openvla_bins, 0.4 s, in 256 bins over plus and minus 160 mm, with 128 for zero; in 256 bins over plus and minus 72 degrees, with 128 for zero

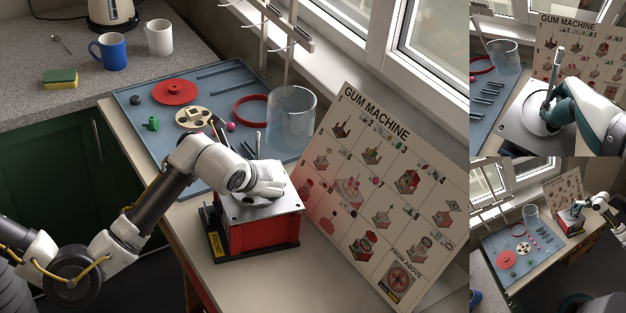R 47 60 1194, -14 37 92, 95 -20 23, 6, tips 16 32 124, 16 60 125, 6 45 62, -10 43 56, -22 41 51. Base. Camera 969, 0 -75 -66

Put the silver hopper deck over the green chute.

128 133 133 128 128 128 0 128 128 128 128 128 128 128 128 128 128 128 128 128 128 128 128 128 128
